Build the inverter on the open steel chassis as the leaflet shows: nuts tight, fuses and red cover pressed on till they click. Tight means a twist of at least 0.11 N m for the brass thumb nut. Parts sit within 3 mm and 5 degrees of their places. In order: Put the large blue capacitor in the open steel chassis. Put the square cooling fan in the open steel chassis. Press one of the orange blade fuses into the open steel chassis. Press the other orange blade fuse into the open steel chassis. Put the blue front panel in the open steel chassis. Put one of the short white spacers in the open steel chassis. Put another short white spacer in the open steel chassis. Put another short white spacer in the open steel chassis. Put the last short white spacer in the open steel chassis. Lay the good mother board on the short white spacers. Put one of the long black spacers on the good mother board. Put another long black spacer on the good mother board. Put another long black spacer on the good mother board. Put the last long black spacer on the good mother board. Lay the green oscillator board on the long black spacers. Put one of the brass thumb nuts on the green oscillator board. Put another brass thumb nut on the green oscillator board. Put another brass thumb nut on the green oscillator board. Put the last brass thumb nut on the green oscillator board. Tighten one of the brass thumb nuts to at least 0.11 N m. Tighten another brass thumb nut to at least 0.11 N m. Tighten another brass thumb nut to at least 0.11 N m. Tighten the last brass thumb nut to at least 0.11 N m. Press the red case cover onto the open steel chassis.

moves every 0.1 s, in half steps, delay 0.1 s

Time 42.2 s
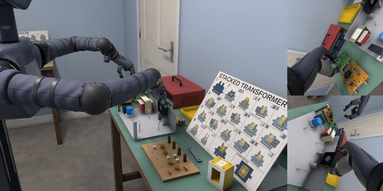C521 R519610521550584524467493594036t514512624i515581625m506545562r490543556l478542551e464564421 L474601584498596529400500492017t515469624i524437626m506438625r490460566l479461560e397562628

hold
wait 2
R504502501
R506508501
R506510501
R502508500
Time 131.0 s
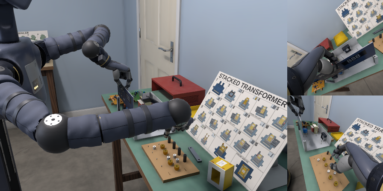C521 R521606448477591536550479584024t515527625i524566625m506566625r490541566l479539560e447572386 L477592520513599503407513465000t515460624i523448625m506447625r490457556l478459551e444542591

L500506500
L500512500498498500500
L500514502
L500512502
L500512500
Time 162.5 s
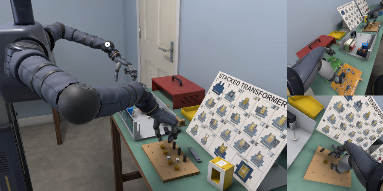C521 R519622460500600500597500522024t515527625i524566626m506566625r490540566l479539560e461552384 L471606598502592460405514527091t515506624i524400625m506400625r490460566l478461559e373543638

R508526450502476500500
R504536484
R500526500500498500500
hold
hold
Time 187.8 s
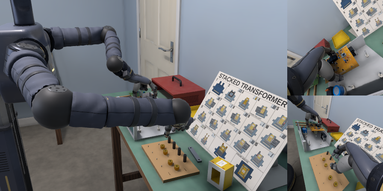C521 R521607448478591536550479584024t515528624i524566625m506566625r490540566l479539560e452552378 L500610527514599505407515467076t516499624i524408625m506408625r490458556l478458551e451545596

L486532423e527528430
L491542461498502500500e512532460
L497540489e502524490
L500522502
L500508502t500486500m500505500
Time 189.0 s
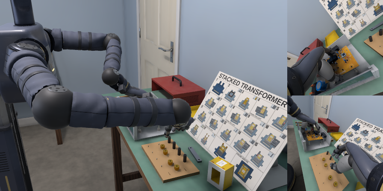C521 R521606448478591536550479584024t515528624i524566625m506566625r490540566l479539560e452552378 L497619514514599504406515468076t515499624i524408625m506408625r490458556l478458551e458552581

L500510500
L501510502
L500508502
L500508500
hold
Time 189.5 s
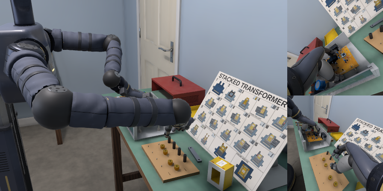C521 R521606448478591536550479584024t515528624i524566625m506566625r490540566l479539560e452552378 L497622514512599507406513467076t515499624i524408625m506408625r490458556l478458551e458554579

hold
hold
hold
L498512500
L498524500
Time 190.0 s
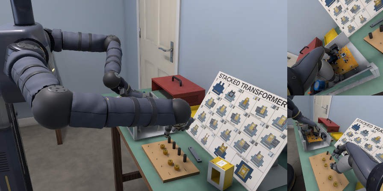C521 R521606448478591536550479584024t515528624i524566625m506566625r490540566l479539560e452552378 L497623514512599507406513467076t515499624i524408625m506408625r490458556l478458551e458554579

L500530500t499486500
L500530500
L498526501
L498518501e499504494
L500508500
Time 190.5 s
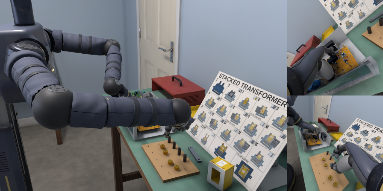C521 R521606448478591536550479584024t515528624i524566625m506566625r490540566l479539560e452552378 L497631514512599507406513467076t514498624i524408625m506407625r490458556l478458551e457559578

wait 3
Lt500493500i499504500m500503500
Lt499500500i500500501m500500501
Lt500501500i500498500m500498500
L500498500t500503500i500498500m500497500
Lt500503500i500497499m500496499
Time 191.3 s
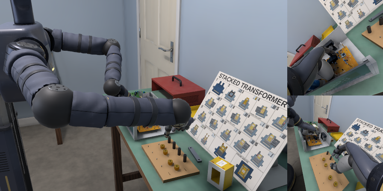C521 R521606448478591536550479584024t515528624i524566625m506566625r490540566l479539560e452551378 L497631514512599507406513467079t514500624i524406626m506406626r490458556l478458551e457559578

Lt500503500i500497500
Lm500499500r500500503l500501504
Lt501501500r500501504l500501503
R500500502498500500500 L498496500r500500505l501502505
R501502513494504499500 L498478501r500501505l500500503
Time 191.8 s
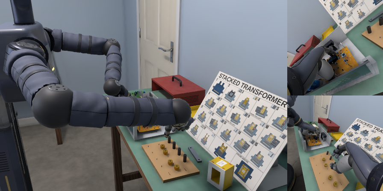C521 R521606448478591536550479584024t515528624i524566625m506566625r490540566l479539560e452551378 L497631514512599507406513467086t514504624i524403625m506403625r490458559l478459553e457559578

R501508529488510497500 L500452502r500500503l500500503
R500514549479518493500 L501420504r500500502l500500502
R502518568474526490500 L496400509500502500500r500500502e501440523
R503518575472528487500 L488418534496508501500l501500501e485444552
R503518575472526487500 L481448561492514500500l501500501e466460591
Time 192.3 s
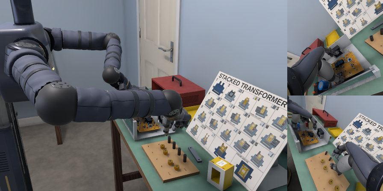C521 R522610458486596524560489579024t515528624i524566625m506566625r490540566l479539560e455549379 L497615515512599506406514468086t515504624i524403625m506403625r490459564l478460558e458550581

R505522575472526489500e553484544 L476466583488518499500r500501501e444470614
R505538571474526490500 L468484606485522501500l500501501
R506544561478522489500 L465494621484526500500r500501501
R500552533487512493500 L459504628484528500500e346496644
R502540511 L459500626482528500500e330490617
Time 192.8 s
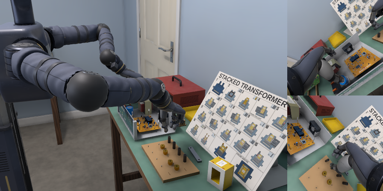C521 R524619476498600502576500565024t515528624i524566625m506566625r490540566l479539560e469548392 L490606539512599493402511484086t515504624i524403625m506403625r490460566l478461559e437543614

R499522498 L460500624482528500500e320488590
R499506496500502500500e500502500 L461500620484526500500e333488561
L469500604485522501500e369490532
L476500585488518499500e406488514
L480500575490516500500e426488507
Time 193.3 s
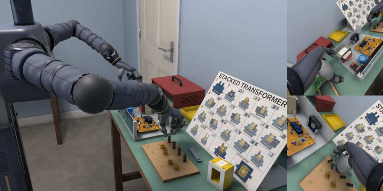C521 R524624477500600500578500563024t515528624i524566625m506566625r490540566l479539560e470550394 L479606571508596475401510508086t515504624i524403625m506403625r490460566l478461559e394540637

L481500571490516500500e440500502
L479502569490516500500e446518501
L478502567490516500500e452522501
L479500561492516500500e465516500
L483498552494514501500e478510499
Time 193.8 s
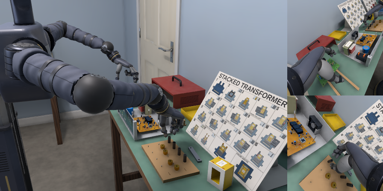C521 R524624477500600500578500563024t515528624i524566625m506566625r490540566l479539560e470550394 L473607590505593464403513521086t515504624i524403625m506403625r490460566l478461559e376542638

L490498533494510499500e488506499
L497498514e498502500
R500500500 Le502500500
hold
hold
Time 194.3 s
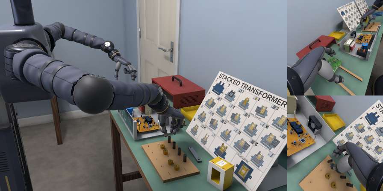C521 R524624477500600500578500563024t515528624i524566625m506566625r490540566l479539560e470550394 L471606598503592460405514527086t515504624i524403625m506403625r490460566l478461559e373543638

R500506500t500505500i500495500m500495500
R500514500
R500516500i500495500m500495500
R500514500t500504500i500495500m500495500
R500514500i500495500m500495500
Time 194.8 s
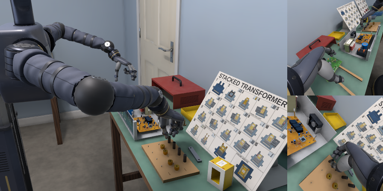C521 R524627477500600500578500563013t515533624i524561625m506561625r490540566l479539560e470551394 L471606598502592460405514527086t515504624i524403625m506403625r490460566l478461559e373543638

R500514500t500503500i500494500m500495500
Rt500504500i500494500m500495500
Rt500504500i500494500m500495500
Rt500501500i499498500m500499500
Rt501505498i499498498m500499498r500500499l500500499
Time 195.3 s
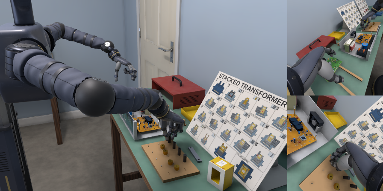C521 R524629477500600500578500563004t515535625i525554626m506554626r490540566l479539560e471553395 L471606598502592460405514527086t515504624i524403625m506403625r490460566l478461559e373543638

Rt501508497i499497498m500498498r500500497l500500497
Rl501500497
R500498500t501507498i499495499m500496499r500500497
R500488500r500500497l501501497
R500476500
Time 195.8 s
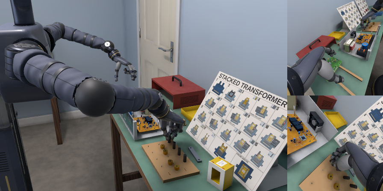C521 R524629477499600500578500563003t515537624i524554626m506555625r490540562l479539556e471553395 L471606598502592460405514527086t515504624i524403625m506403625r490460566l478461559e373543638

R500466500r500500497l500500498
R497456503r500501498l500501498
R491444520e505472503
R483440543
R474460576r500501499l500501499
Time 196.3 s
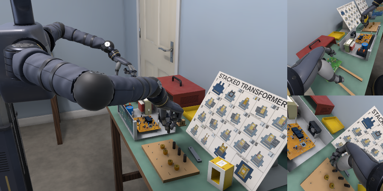C521 R523617480500600500578500563003t515536624i524554626m506555625r490541559l479541553e470548394 L471606598502592460405514527086t515504624i524403625m506403625r490460566l478461559e373543638

R463486602
R461500612
R459502611e546508589
R459500611
R459498611
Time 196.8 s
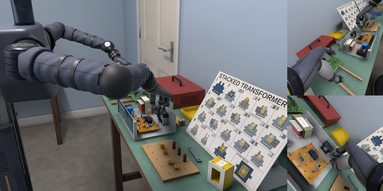C521 R513613508499600500578501563003t515536624i524554626m506554625r490542558l478541552e482549411 L471606598502592460405514527086t515504624i524403625m506403625r490460566l478461559e373543638

R460500606
R465502592e519506591
R476506564
R488512534
R493510511
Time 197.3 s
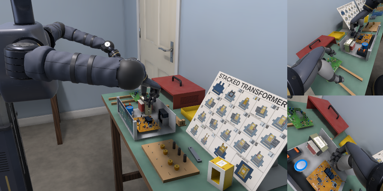C521 R505614532499600500578501563003t515536624i524554626m506554625r490542558l478541552e489551436 L471606598502592460405514527086t515504624i524403625m506403625r490460566l478461559e373543638

hold
R500500500
hold
R500500500
hold
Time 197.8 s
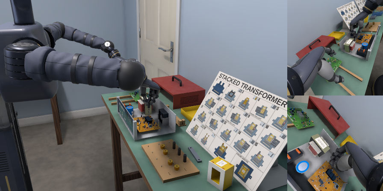C521 R504615533500600500578500563003t515536624i524554626m506554625r490542558l478541552e489552437 L471606598502592460405514527086t515504624i524403625m506403625r490460566l478461559e373543638

hold
R499502498503500497500
R499504498508500494500
R499504498508500494500
R498504500505500495500
R498508500503498497500
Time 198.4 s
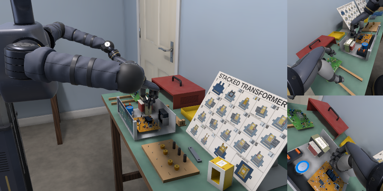C521 R504616533503600504578495563003t515536624i524554626m506554625r490542558l478541552e488554435 L471606598502592460405514527086t515504624i524403625m506403625r490460566l478461559e373543638

R498510500
hold
hold
hold
R500512500
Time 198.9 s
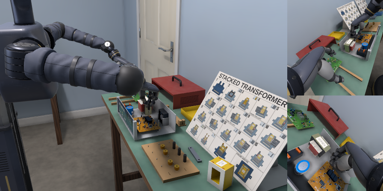C521 R504617533504600505577493564003t515536624i524554626m506554625r490542558l478541552e488556435 L471606598502592460405514527086t515504624i524403625m506403625r490460566l478461559e373543638

R500524500
R500532500
R500532500
R500526500
R500518500
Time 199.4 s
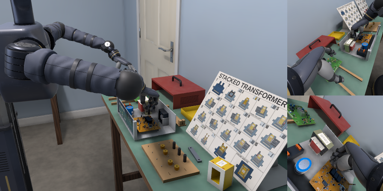C521 R504624533504600505577493564003t515536624i524554626m506555625r490542558l478541552e487560435 L471606598502592460405514527086t515504624i524403625m506403625r490460566l478461559e373543638

hold
R500502500
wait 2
Rt500503499i499498499m500498499
R500500500500498500500t500499500i500499500m500499500
Rt500499500i500502500m500502500
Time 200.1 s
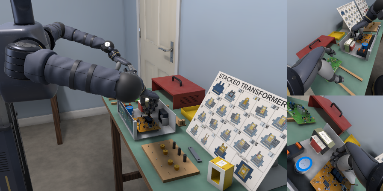C521 R504626533504600505577493564003t515536624i524554626m506555625r490542558l478541552e487561436 L471606598502592460405514527086t515504624i524403625m506403625r490460566l478461559e373543638

R500500500500498500500t500498500i500503500m500503500
Rt500497500i500504500m500504500
Rt500495500i500508500m500506500r500500502l500500502
Rt500498500i500506500r500500503l500498504
Rr500500504l500499503
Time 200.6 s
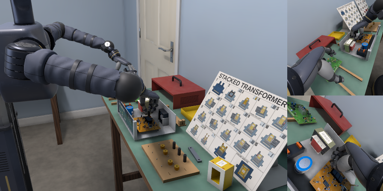C521 R504626533504600505576493565014t515531624i524560626m506560626r490541559l478541553e487561435 L471606598502592460405514527086t515504624i524403625m506403625r490460566l478461559e373543638

R499496498t500498500i500503500m500504500r500500504l501498503e502492500
R499480498t500496500i499504500m500504500l501499503e504480499
R501462494r500500502
R511448470r500500502l500500502
R523444440500500502500
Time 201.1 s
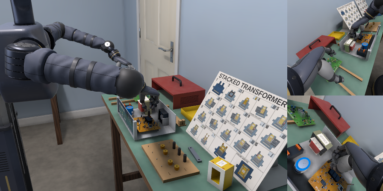C521 R504621532505600505576493565023t515528624i523566626m506566626r490541564l479539558e487558434 L471606598502592460405514527086t515504624i524403625m506403625r490460566l478461559e373543638

R534462411498500501500r500499501
R538488394497502503500r500499501e475472408
R540500386497502503500e465476405 Le498504500
R541500389498500501500e460478408
R541500389497500503500
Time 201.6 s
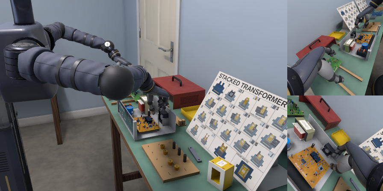C521 R514614505503600503577496564024t515527624i523566626m506566626r490540566l479539559e482549412 L471606598502592460405514527086t515504624i524403625m506403625r490460566l478461559e373543638

R541498389497500503500
R542500387495502503500
R541504390
R535522406498500501500e465496459
R528540425498500501500e476504474
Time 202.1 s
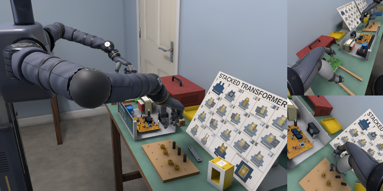C521 R525615474501600501577499563024t515527624i523566626m506566626r490540566l479539559e469546392 L471606598502592460405514527086t515504624i524403625m506403625r490460566l478461559e373543638

R517544455e492508492
R506540485 L500502500
R500524498
hold
hold
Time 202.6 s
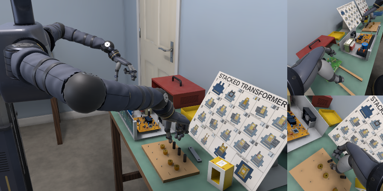C521 R528624466500600500577500564024t515527624i523566626m506566626r490540566l479539559e466547389 L471606598502592460405514527086t515504624i524403625m506403625r490460566l478461559e373543638

hold
hold
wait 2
R500506502t500505500i500493499m500494499
R501512502
R502516500t500505500i500494500m500495500
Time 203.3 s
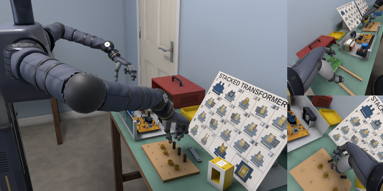C521 R528625467500600500577500564018t515529624i523562625m506563625r490540566l479539559e466548389 L471606598502592460405514527086t515504624i524403625m506403625r490460566l478461559e373543638

R500516500t500504500i500496500m500496500
R500516500t500504500i500495500m500496500
R500512500t500504500i500495500m500495500
R500506500t500504500i500495500m500496500
Rt500499500i500495500m500498500
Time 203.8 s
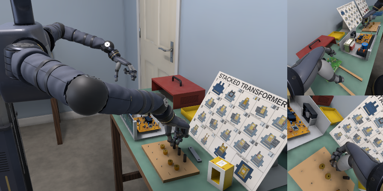C521 R528629467500600500577500564006t515535625i524555626m506556625r490540566l479539559e467549390 L471606598502592460405514527086t515504624i524403625m506403625r490460566l478461559e373543638

Rt501504499i500498499m500499499
Rt501508497i499498498m500498498r500500497l500500498
Rt501508498i499500499m500499499l501500497
Ri499498499m500498499r500500497
R500498500t500505499i500496499r500500497l501501498
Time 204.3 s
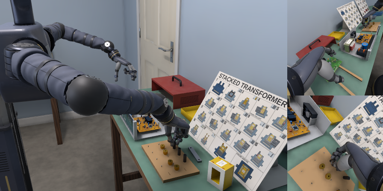C521 R528629467500600500577500564004t515537624i523555625m507556625r490540563l479539557e467550390 L471606598502592460405514527086t515504624i524403625m506403625r490460566l478461559e373543638

R500488500m500497499l500501498
R500476500i499496499r500501498
R499466504
R495460513t501506498r499501499l500501499
R483462543r499501499
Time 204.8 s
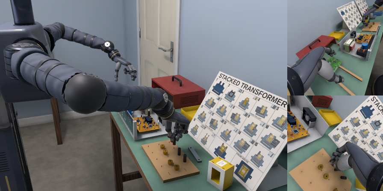C521 R528623467500600500577500563004t515536624i524554626m507556625r490541560l479540555e466548389 L471606598502592460405514527086t515504624i524403625m506403625r490460566l478461559e373543638

R473466578
R465474603e543494552
R461480610m499497499r500500499e547496561
R461482604l500500499e545502568
R465484594t501507499e538502563
